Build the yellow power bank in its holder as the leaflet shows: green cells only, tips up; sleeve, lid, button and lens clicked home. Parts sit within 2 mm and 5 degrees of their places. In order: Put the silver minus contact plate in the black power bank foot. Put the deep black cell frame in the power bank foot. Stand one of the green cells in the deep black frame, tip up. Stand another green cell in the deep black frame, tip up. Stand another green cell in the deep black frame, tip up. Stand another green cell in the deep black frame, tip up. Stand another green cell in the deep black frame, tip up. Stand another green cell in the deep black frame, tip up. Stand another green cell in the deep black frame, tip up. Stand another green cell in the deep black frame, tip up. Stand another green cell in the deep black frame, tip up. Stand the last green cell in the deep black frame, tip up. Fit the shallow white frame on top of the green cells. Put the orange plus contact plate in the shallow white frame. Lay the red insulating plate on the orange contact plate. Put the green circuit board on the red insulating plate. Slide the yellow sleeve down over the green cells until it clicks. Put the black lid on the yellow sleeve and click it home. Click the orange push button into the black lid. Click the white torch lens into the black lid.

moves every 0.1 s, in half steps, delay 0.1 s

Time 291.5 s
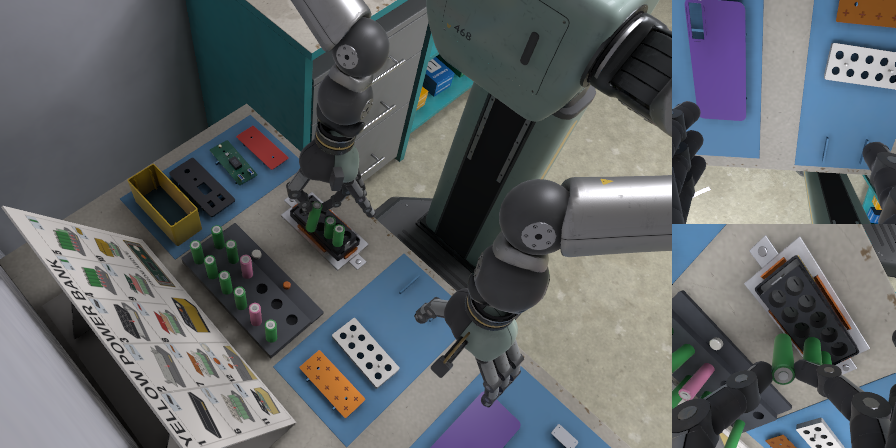C559 R505716391485598488597517519013t500483644i523584642m500514646r477589640e474610449 L554702322500600501432499573123t500571645i523431647m500431647r477431647e626609324

R511504512
hold
Ri500498501
hold
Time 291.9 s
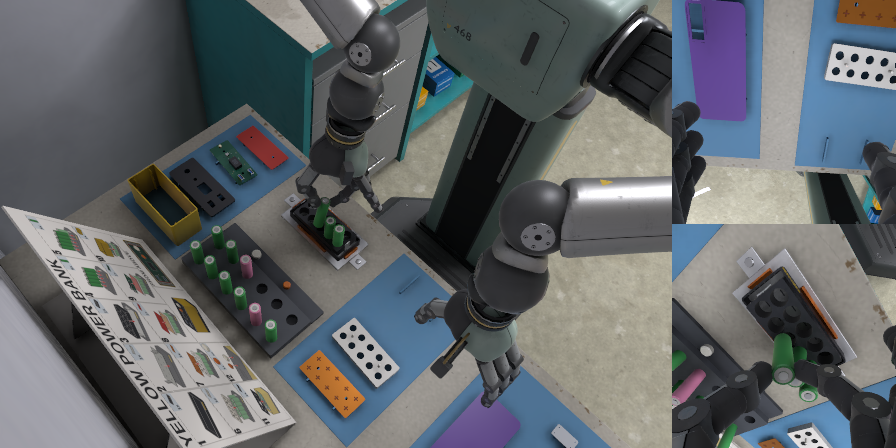C559 R507717393485598487597517519013t500483644i523579644m500514646r477589640e474611448 L554702322500600501432499573123t500571645i523431647m500431647r477431647e626609324

R503500502
R504504501498500499500
R504506501
R503504502498502499500
R503502502
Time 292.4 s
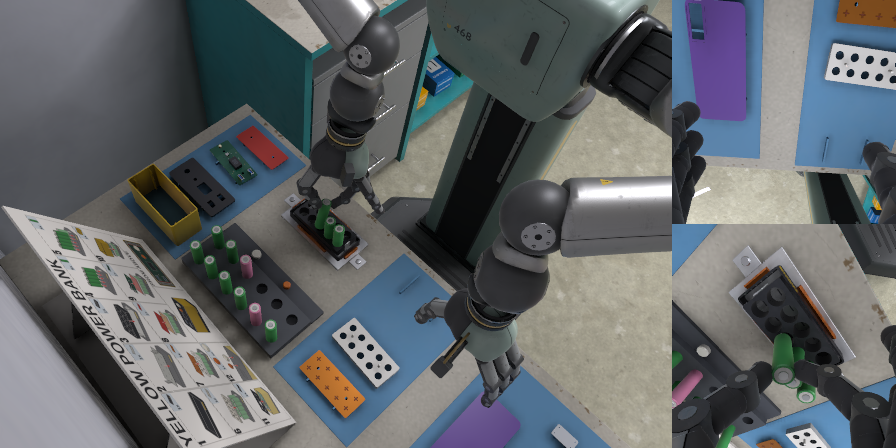C559 R508718393485598487597517519013t500483644i523578645m500514646r477589640e474611448 L554702322500600501432499573123t500571645i523431647m500431647r477431647e626609324

R504502505
R502500504502500497500
R495500497509500489500
R490500493513500484500
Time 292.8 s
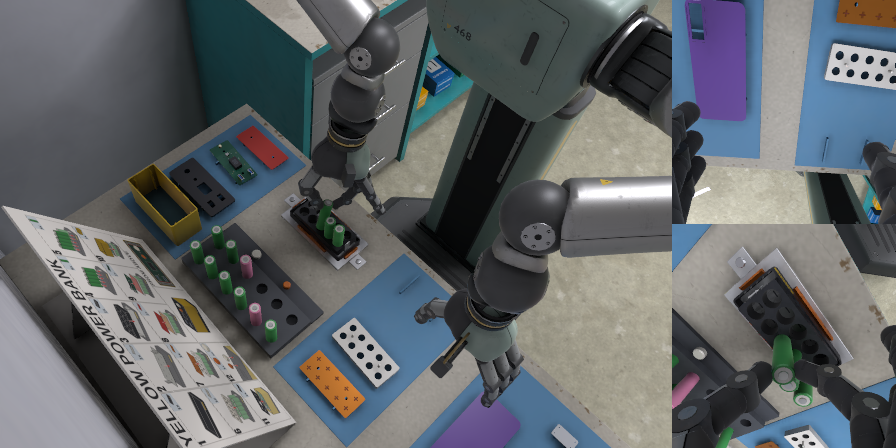C559 R508719393487598488597516518013t500483644i523578645m500514646r477589640e473612448 L554702322500600501432499573123t500571645i523431647m500431647r477431647e626609324

R490500493512500486500
R494498498507498493500
R499498502
R501498503500500500500
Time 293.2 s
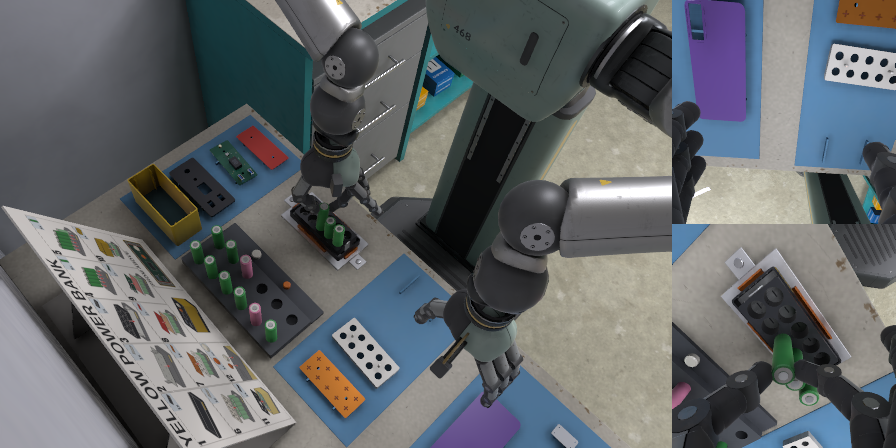C559 R507719391496600496598505519013t500483644i523578645m500514646r477589640e472614448 L554702322500600501432499573123t500571645i523431647m500431647r477431647e626609324

hold
hold
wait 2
R500500500
hold
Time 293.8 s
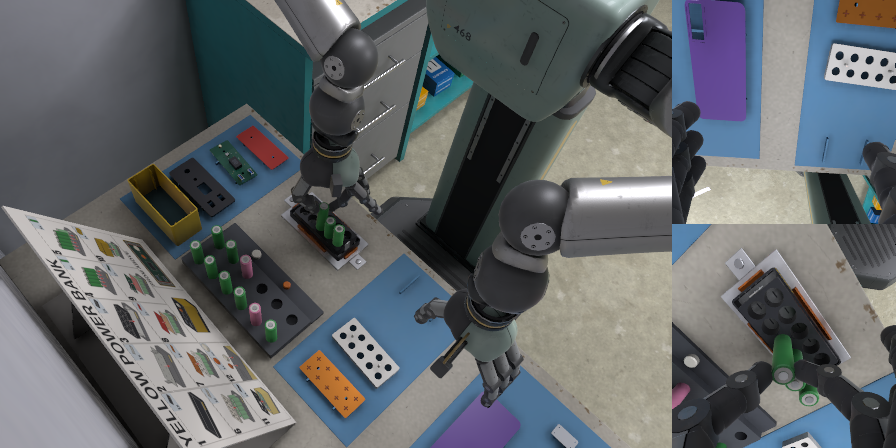C559 R507719391496600496598505519013t500483644i523578645m500514646r477589640e472614448 L554702322500600501432499573123t500571645i523431647m500431647r477431647e626609324

hold
hold
R499506502502500497500
R496512499504500493500t500508497m500488495
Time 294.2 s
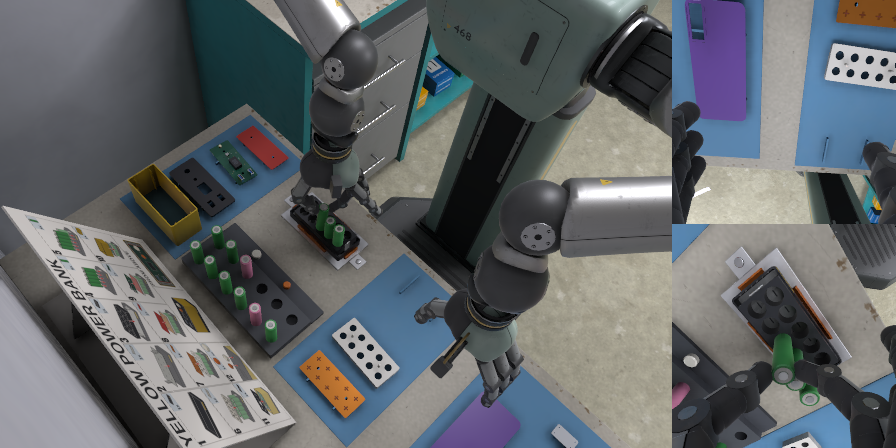C559 R507719391496600496598505519013t500483644i523578645m500514646r477589640e472614448 L554702322500600501432499573123t500571645i523431647m500431647r477431647e626609324

R494514498506500494500t500503499m500496499
R496512499505500496500t500499500m500501500e502506489
R500506500
Rt500499500
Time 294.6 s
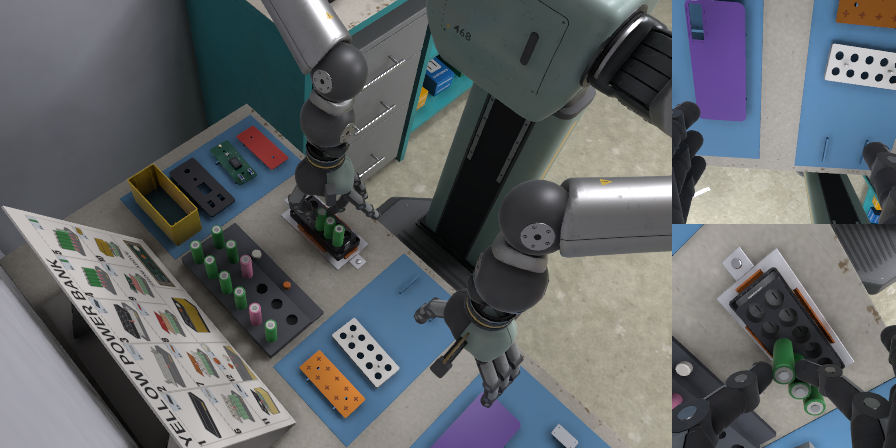C559 R506722390500600500598500519015t500483645i523578645m500515647r477589640e472617447 L554702322500600501432499573123t500571645i523431647m500431647r477431647e626609324

Rt500499500m500500499
R501496503t500497500m500502500
R501482503t500494500i500508496m500507500r500505497
R496466502502502501500i500514492m500506500r500506496
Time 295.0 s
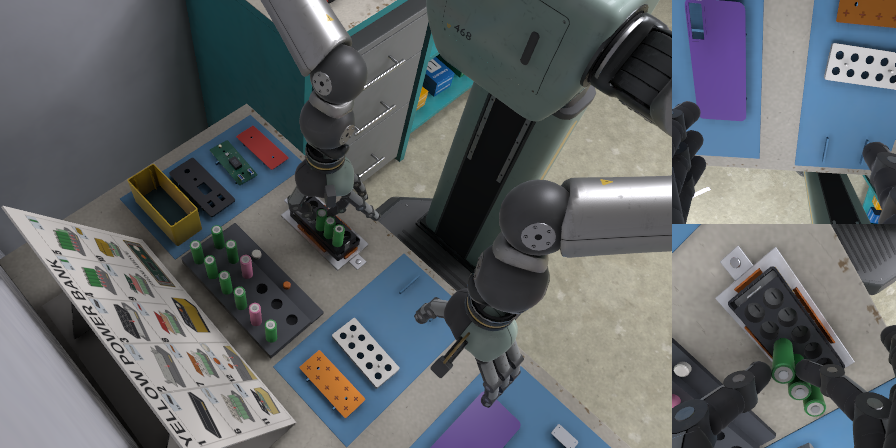C559 R506722390500600500598500519019t500480645i523578645m500517647r477589640e472616447 L554702322500600501432499573123t500571645i523431647m500431647r477431647e626609324

R479464496502504501500t500497500i500516490m500504500
R458472484502508501500i500513491r500509493
R433486475500512500500i500510493r500508493
R416498468500514500500r500505495 L499498502
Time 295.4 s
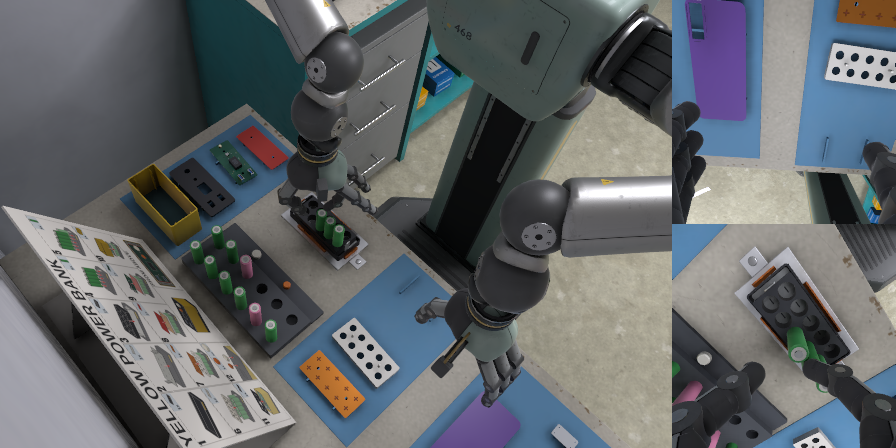C559 R500715387499600501599500515028t500476645i523595635m500522647r477597634e472614449 L554702322500600501432499573123t500571645i523431647m500431647r477431647e626609324

R406502464499514502500i500505496r500504496e500508493
R409500464499514502500i500504497r500504496e504508486
R416500468499514502500r500507494e505512482
R423504471499514502500
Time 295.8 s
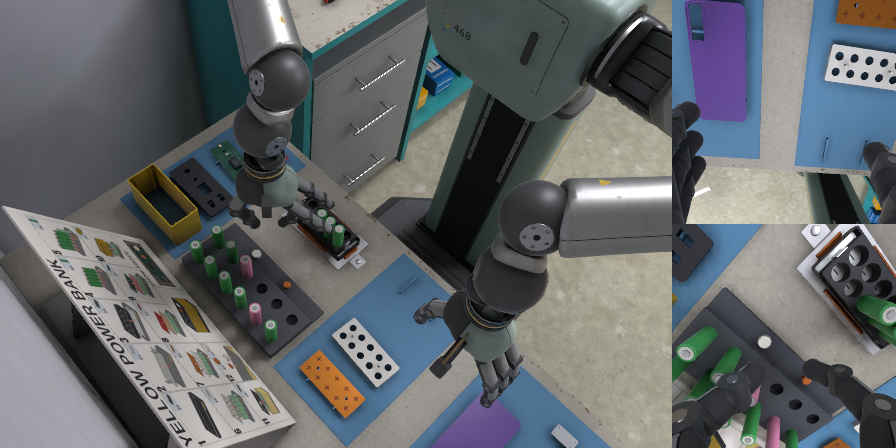C559 R479716379500600501600500504028t500476645i523602630m500522647r477597634e472616447 L554702322500600501432500573123t500571645i523431647m500431647r477431647e626609324

R444514480499510502500r500504496
R464526489500506500500r500502498
R485534497
R497534501
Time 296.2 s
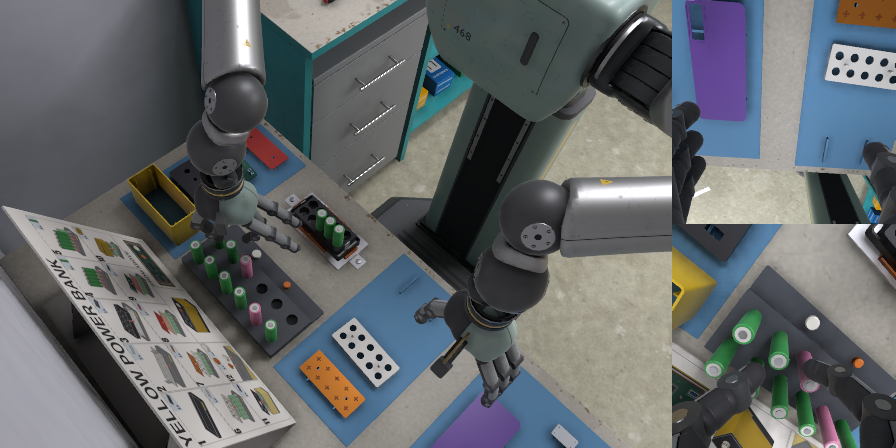C559 R469719375500600502600500497028t500476645i523602629m500522647r477602630e472619444 L554702322500600501432499573123t500571645i523431647m500431647r477431647e626609324

R501520503
R501506503
hold
hold
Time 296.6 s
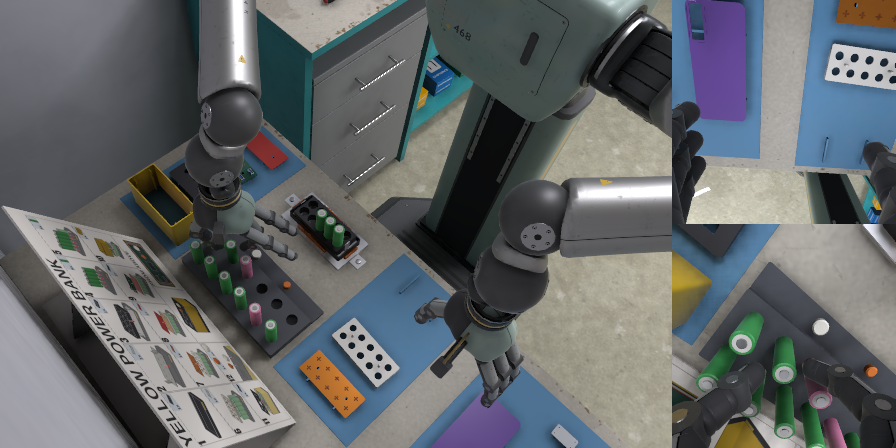C559 R469724375500600501600500497028t500476645i523602629m500522647r477603629e472622443 L554702322500600501432499573123t500571645i523431647m500431647r477431647e626609324

Rt500501500m500498500
Rt500505500m500495500
hold
Rt500505500m500495500
Rt500505500m500495500
Rt500505500m500495500
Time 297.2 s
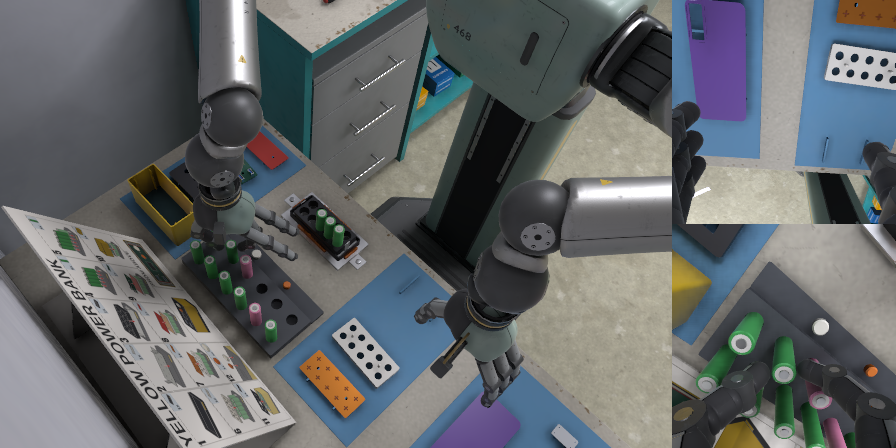C559 R469724375500600501600500497018t500481645i523602629m500517647r477603629e472622443 L554702322500600501432499573123t500571645i523431647m500431647r477431647e626609324

Rt500502500m500499500
Rt500503499i500499501m500494498r500499501
Rt500507497i500496503m500487495r500494505
Rt500510496i500494505m500483493
R501496503i500494505m500484493r500494505
R501482503t500511496i500494505m500483493r500494505
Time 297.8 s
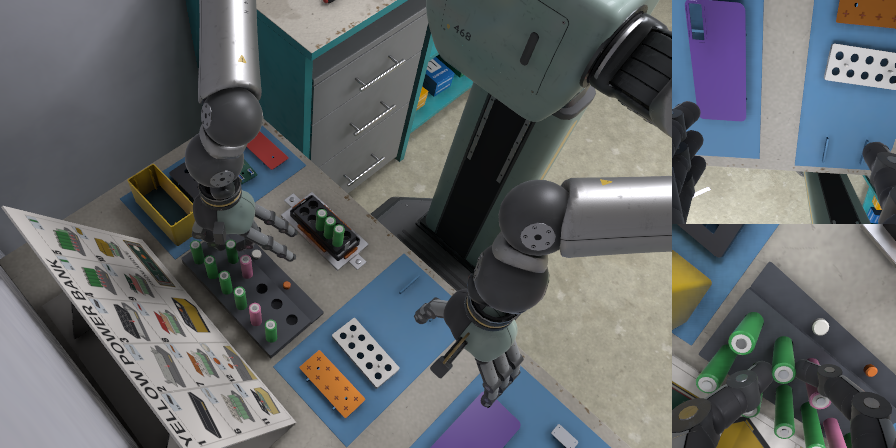C559 R469724375500600501600500497013t500483645i523599632m500514647r477599632e472622443 L554702322500600501432499573123t500571645i523431647m500431647r477431647e626609324

R501466503i500494505r500494505
R502460504i500493505r500493505
R504462505
R518474512498496503500
